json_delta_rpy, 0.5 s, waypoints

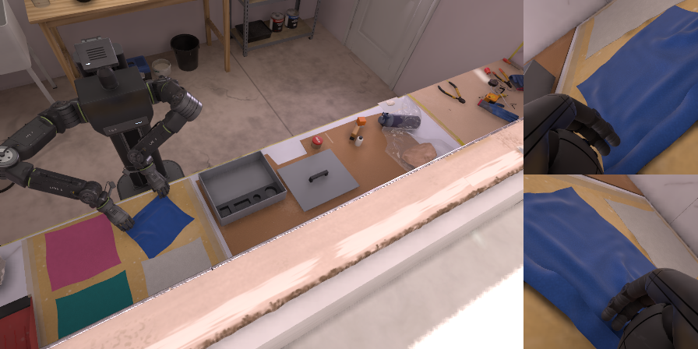R 524 -131 18, -3 6 -100, 87 50 0, 32, tips 13 17 105, 18 62 105, 3 61 105, -10 62 102, -23 64 92. L 451 21 29, 3 -7 -100, -92 -40 0, 32, tips 13 -17 104, 18 -62 106, 3 -61 105, -11 -62 102, -23 -64 92. Base. Camera 1249 38 1248, -47 31 -83, 45 89 7

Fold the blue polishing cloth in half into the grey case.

{"right": {"position": {"x": 0.0, "y": -0.1, "z": -0.1}, "grip": 0.41, "thumb": {"thumb_x": -0.3, "thumb_y": -0.7, "thumb_z": 0.2}, "index": {"index_x": -0.7, "index_y": 0.2, "index_z": 0.0}, "middle": {"middle_x": 0.0, "middle_y": 0.1, "middle_z": 0.0}, "ring": {"ring_x": -0.1, "ring_y": 0.7, "ring_z": 0.0}, "little": {"little_x": 0.1, "little_y": -0.1, "little_z": 0.0}}, "left": {"position": {"x": 1.9, "y": 0.5, "z": -12.1}, "rotation": {"roll": 0.0, "pitch": -0.1, "yaw": 0.0}, "thumb": {"thumb_x": 0.1, "thumb_y": 0.2, "thumb_z": 0.0}, "index": {"index_x": 0.0, "index_y": -0.1, "index_z": 0.0}, "middle": {"middle_x": 0.0, "middle_y": -0.1, "middle_z": 0.2}, "ring": {"ring_x": 0.0, "ring_y": 0.4, "ring_z": 0.0}, "little": {"little_x": 0.4, "little_y": 0.3, "little_z": 0.0}}}
